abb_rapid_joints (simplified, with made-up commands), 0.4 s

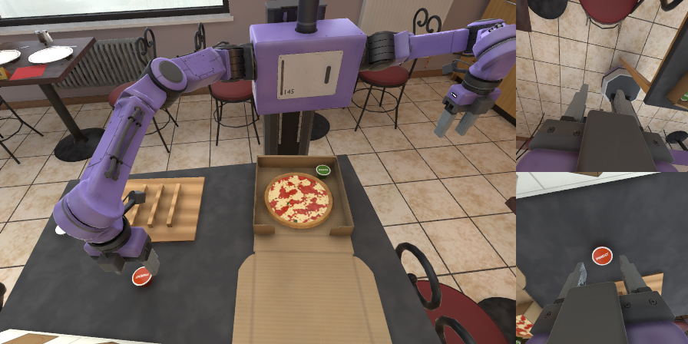R joints 112 37 34 39 -17 -96 28, 628 -486 911, 0 0 -100, -16 -99 0, 64. L joints 132 77 68 120 -28 -127 88, 404 320 1012, 0 0 -100, 0 -100 0, 50. Torso joints 674. Base. Camera 908 -245 1455, -69 7 -72, 12 99 -3
T_ROB_R: MoveAbsJ [111.9,36.6,34.2,39.1,-16.7,-95.9,28.0], v10, fine, tool0;
T_ROB_R: g_MoveTo 63.7;
T_ROB_L: MoveAbsJ [132.2,76.8,67.7,120.0,-27.6,-127.0,88.2], v10, fine, tool0;
T_ROB_L: g_MoveTo 49.9;
Set_torso [674.2];
Set_base [0.0,0.0,0.0];

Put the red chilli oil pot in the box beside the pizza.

T_ROB_R: MoveAbsJ [107.4,35.9,34.0,37.4,-17.0,-91.6,25.4], v100, fine, tool0;
T_ROB_L: MoveAbsJ [132.2,76.9,67.7,120.1,-27.5,-127.0,88.2], v10, fine, tool0;
